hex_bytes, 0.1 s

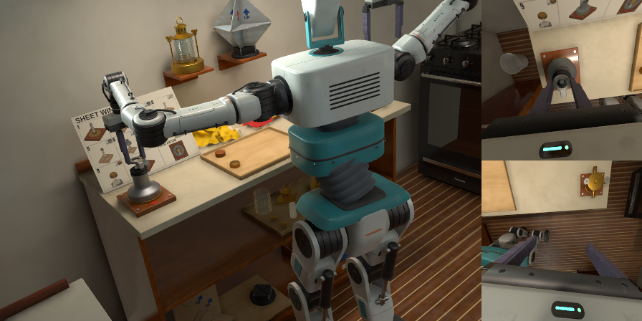R 472 431 1769, 0 100 0, 91 0 41, 128. L -439 630 1418, 0 100 0, 81 0 59, 43. Base. Camera 1648, -6 44 90, 99 13 0

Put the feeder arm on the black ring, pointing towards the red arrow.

8008008008008008000007F380285A800800800BD8800800800
